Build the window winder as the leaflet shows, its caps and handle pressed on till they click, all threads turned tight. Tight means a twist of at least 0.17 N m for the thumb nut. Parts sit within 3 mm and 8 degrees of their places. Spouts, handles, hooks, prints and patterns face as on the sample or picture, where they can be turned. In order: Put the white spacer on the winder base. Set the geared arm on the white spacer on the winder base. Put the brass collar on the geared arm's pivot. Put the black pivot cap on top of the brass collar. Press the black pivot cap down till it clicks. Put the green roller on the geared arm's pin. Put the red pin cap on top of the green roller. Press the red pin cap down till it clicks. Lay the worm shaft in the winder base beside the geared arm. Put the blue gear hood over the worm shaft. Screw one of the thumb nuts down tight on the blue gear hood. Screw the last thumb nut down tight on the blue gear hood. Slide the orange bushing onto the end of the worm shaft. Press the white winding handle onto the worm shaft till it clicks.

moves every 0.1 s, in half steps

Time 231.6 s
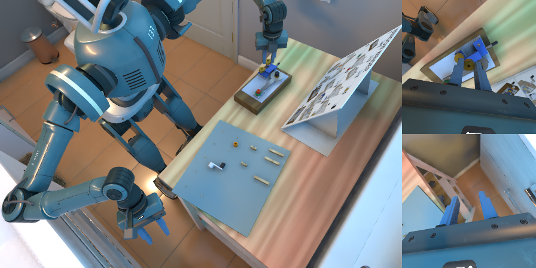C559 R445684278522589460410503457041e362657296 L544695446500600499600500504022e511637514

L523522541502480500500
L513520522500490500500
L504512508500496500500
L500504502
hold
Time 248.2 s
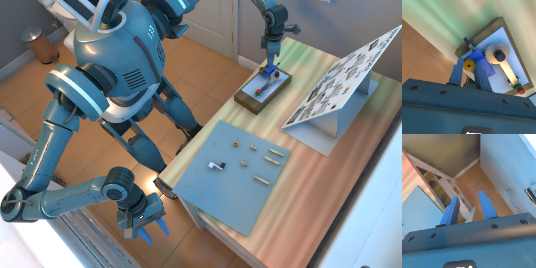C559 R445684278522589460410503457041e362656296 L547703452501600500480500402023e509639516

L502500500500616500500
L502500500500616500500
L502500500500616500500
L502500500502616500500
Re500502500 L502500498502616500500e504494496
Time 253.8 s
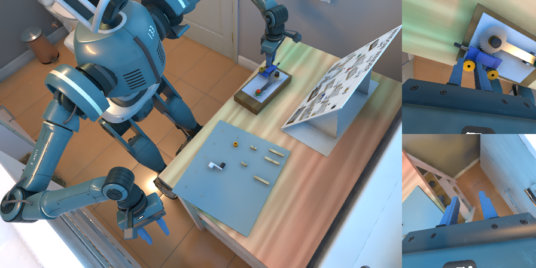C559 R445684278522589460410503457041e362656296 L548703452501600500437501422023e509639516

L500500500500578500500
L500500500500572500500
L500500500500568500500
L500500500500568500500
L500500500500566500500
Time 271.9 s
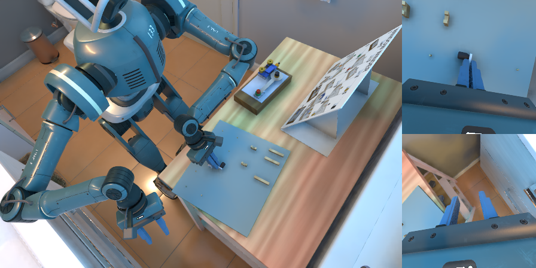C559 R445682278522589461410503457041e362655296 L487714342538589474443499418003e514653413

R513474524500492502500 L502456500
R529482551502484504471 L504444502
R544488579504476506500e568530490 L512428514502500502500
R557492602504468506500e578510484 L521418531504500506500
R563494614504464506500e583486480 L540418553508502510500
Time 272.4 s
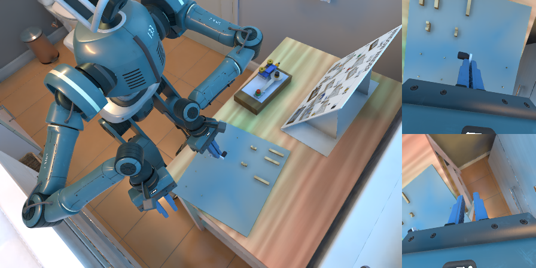C559 R456679296525591467420501440015e375659294 L490697347535590475443499418003e518645417

R565498618504462506500e587470480 L554426576514502512500
R567500622506462506500e596464485 L565440590516504514500
R565502622506462506500e602468493 L569454598518504517500
R565504622504460504500e606474503 L573466604518504517500
R565506622504460502500e612488517 L573474606518504517500
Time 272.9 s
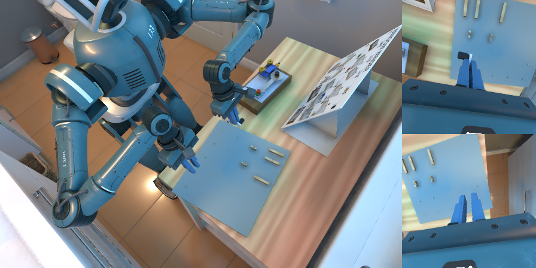C559 R473679328530593480445500416012e401651291 L508684372521597487440502420003e530637442

R565508620504462500500e611502529 L571482606517504519500
R565508620504462500500e609488535 L573486606517504519500
R565510620502462498500e603486541 L573492608517504519500
R565512620502460496500e599498553 L573498608517504519500
R565514622502460496500e592506559 L573502608515504518500
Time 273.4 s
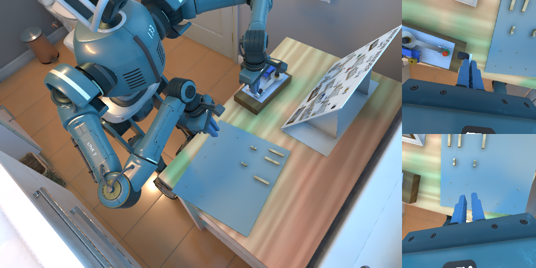C559 R490682359535593493478502403012e429650301 L526681400504600501436503423003e532636471

R565516620502462496500e586506565 L573506608515506518500
R565518620502462494500e580508572 L573512608515506518500
R565522620502462492500 L571518606517504519500
R565526618500462492500 L571524604515504518500
R563532616500462490500 L571528604516506516500
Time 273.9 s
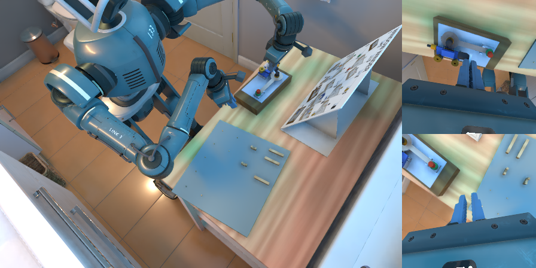C559 R507688391539592506512502401012e450652321 L545685428487598514433502426003e527637489

R563540614500464490500 L571536604516506516500
R559548608500466490500 L569546600514504516500
R549556591500472490500 L565560592514504516500
R538562569500478492500 L558572584512504514500
R523554539500488494500 L544580563510504510500
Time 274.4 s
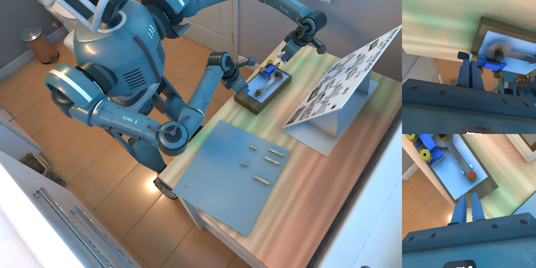C559 R520702414543589516537499407012e459657340 L562700452473593526430499429003e525641493

R512540516502494496500 L531582543506504506500
R504522502 L517566521504502502500
R502508498 L508544506
L502520500
hold
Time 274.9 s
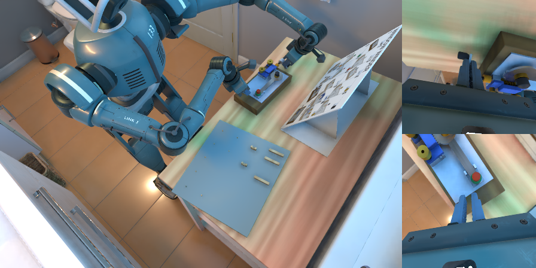C559 R521706415544588518538500407012e459660342 L565713457472592528429500429003e526646490

L500500500
hold
R500502500
R500510498 L496500498
R500520498498500502500 L494498496
R500526496 L496498496
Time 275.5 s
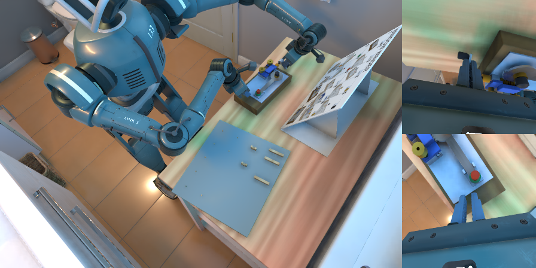C559 R521708415543589517538499407012e458660342 L564713456472592528429500429003e526646490

R500526498 L498498498500500502500
R500522498500502500500
R500518500
R500516500
R500522500 L502502500
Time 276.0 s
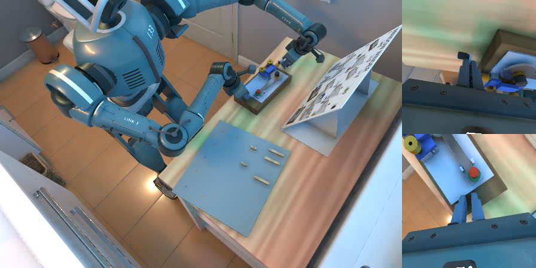C559 R521711415544588517537499407012e458662342 L564712456471591528429499429003e526646490

R500522500500500502500
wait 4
L502502500
hold
hold
L502502498
L498502496
L494502494
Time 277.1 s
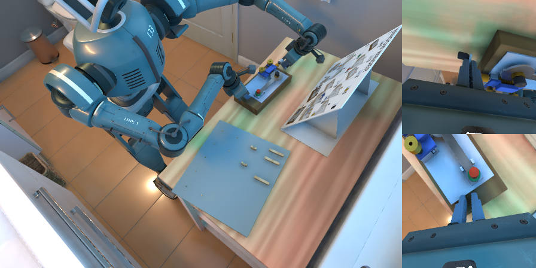C559 R521711415544588517537499407012e458662342 L564713455471591528429499429003e526646490

L492502492
L492502492
L494502492
L498502496
L500502498
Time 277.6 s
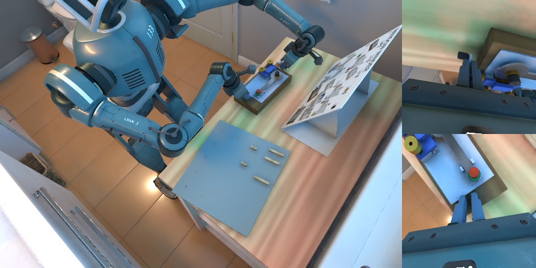C559 R521711415544588517537499407012e458662342 L562712454471591528429499429003e526646490

hold
hold
R502524502 L496502496
R504524504 L492502490
R506526506 L490504488
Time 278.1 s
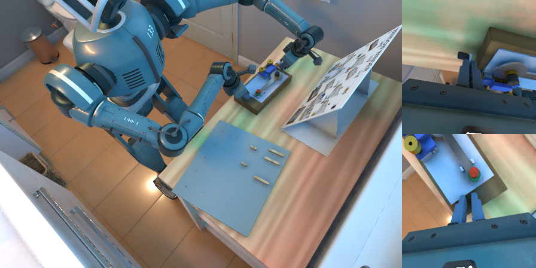C559 R521711415544588517537499407012e458662342 L561712453472592529429500430003e526646490

R508526508 L486504484500500502500
hold
hold
R510528510 L485504480
R512530512 L481504477
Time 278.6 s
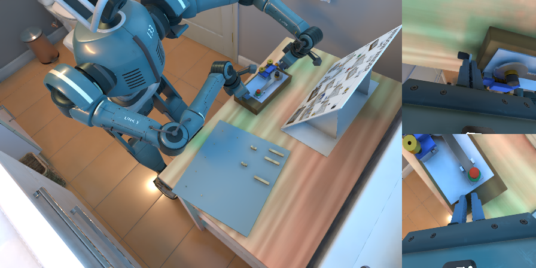C559 R521711415543589516537499407012e458662343 L561712453473591531428503430003e526646490

R514532514 L481504475
R514534514
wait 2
R512532512 L485504482
R510530508 L488504486
R506528506 L494504490e502496496
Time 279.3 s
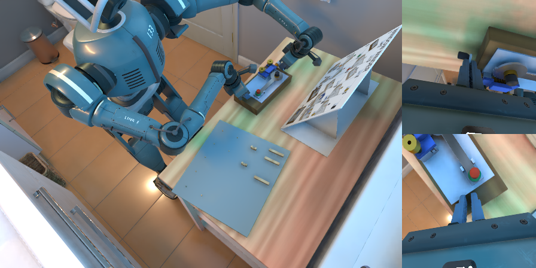C559 R521711415542589516537499407011e458662343 L561712453473591530428502430003e526646490

R502526502 L498504496e500494500
R500524500 L502504500
R498522498 L506504504
hold
hold
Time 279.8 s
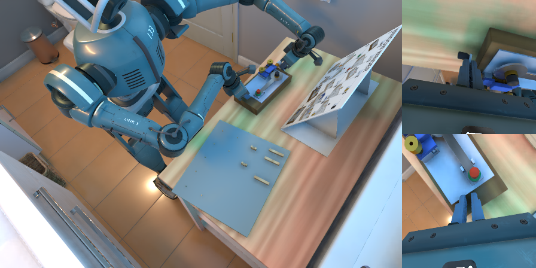C559 R521711415544588517537499407011e458663342 L561712453471591529429500429003e526646489

hold
L502502500
L498502498
hold
L500504498500500500510
L502504500500500500506
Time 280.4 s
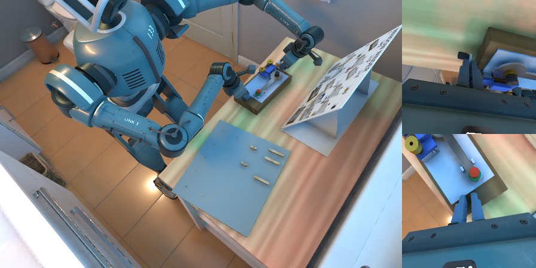C559 R521711415545588517537499407011e458663342 L561712453471591529429500429007e526646489

hold
hold
L502500500
L504492496
L508482494
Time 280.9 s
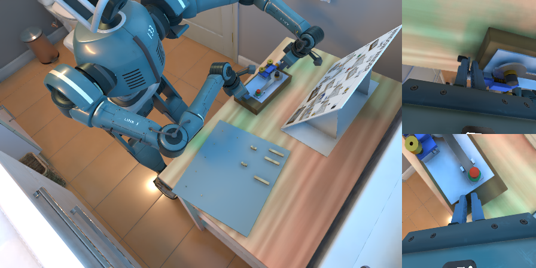C559 R521711415545588517537499407011e458663342 L561712453471591529429500430009e526645489

L508478492
L508480492
L510488498
L512496504
L510502508
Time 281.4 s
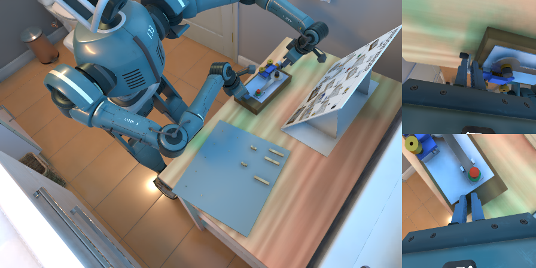C559 R521711415545588517537499407011e458663342 L563707452471591529429500430009e527644488

L510504506
L510514502
L508524496
L506532494
L504534498
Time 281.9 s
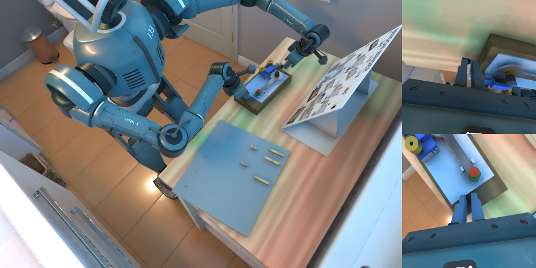C559 R521711415545588517537499407011e458663342 L565711452471591529429500430009e527646486

L498530504
L492522510
L490516514
L490512512
hold
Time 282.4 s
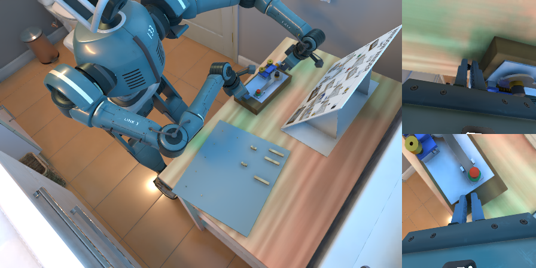C559 R521711415545588517537499407011e458663342 L563717454471591529429500430009e526647488

L500502502498500500500
hold
L502502500500500500500
L500502500
hold
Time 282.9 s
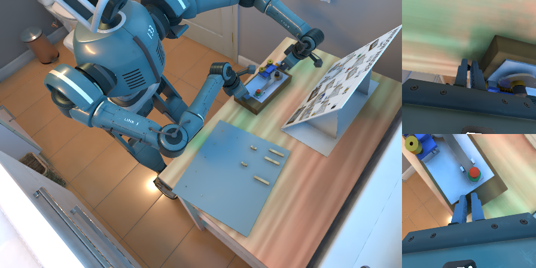C559 R521711415545588517537499407011e458663342 L563717455472592528429500430009e526647489

R498520498 L502498500
R498508498 L508488494
R498490498 L514474488
R498464498 L516458484
R498434498500500500539 L514442484500500500540
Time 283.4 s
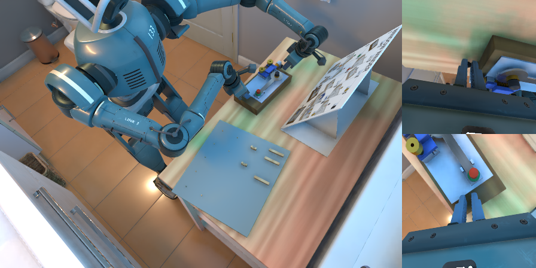C559 R521708414543589517537500407012e458661341 L565712453471591528429500430009e527646487

R494408496 L512420494500500500540
R490394490 L512402508500500500540
R479394479 L519400531500500500532
R469416471500500498500 L525420543e498460514
R473460471 L523464539e498470508
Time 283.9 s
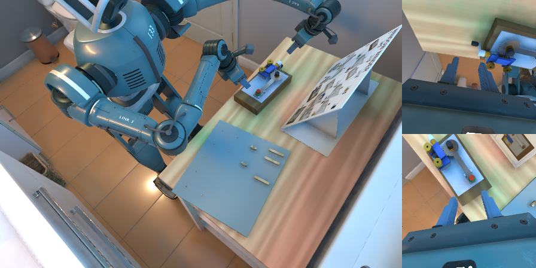C559 R516683411544588517537500407051e459649336 L570689457472592528429499430046e527637489

R481500479 L515502524e498488504
L508516512
R498508498
hold
hold
hold
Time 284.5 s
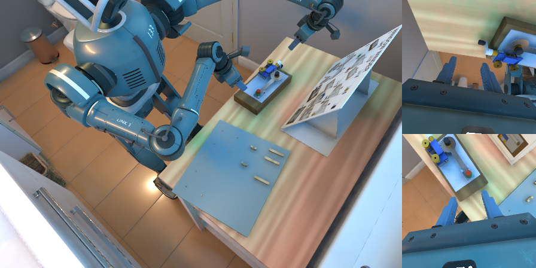C559 R514683408544588517537499407051e457650333 L571689460471592528429500430051e527636489

hold
hold
L498500498
hold
L500500500
hold
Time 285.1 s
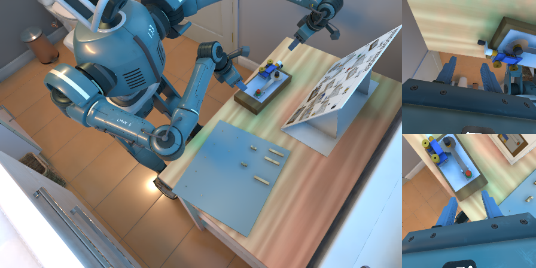C559 R514683408544588517537499407051e457650333 L571689460471592528429500430051e527636489

hold
hold
hold
hold
hold
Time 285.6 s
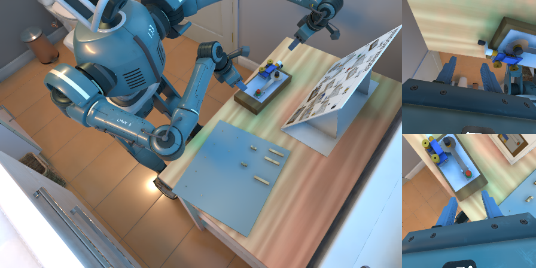C559 R514683408544588517537499407051e457650333 L571689460471592528429500430051e527636489

hold
hold
hold
hold
hold
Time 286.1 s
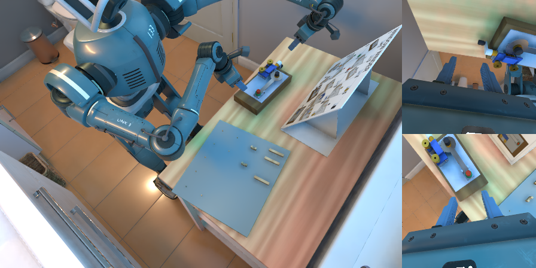C559 R514683408544588517537499407051e457650333 L571689460471592528429500430051e527636489

done
